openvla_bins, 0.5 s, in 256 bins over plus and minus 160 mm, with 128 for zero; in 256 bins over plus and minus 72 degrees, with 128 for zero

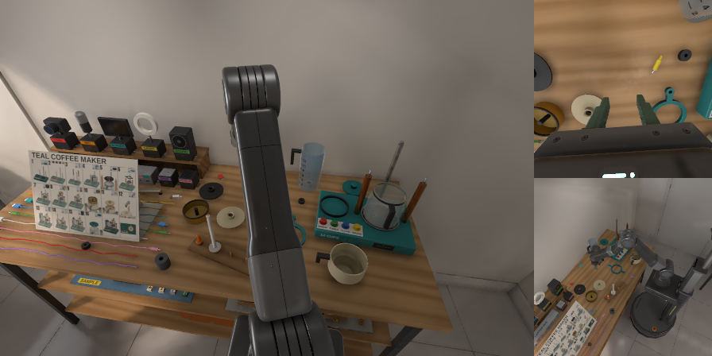R -21 28 985, 0 77 64, 98 12 -14, 46. Base. Camera 780, 0 -77 -64

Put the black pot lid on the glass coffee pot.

42 121 168 128 127 127 106 128 128 128
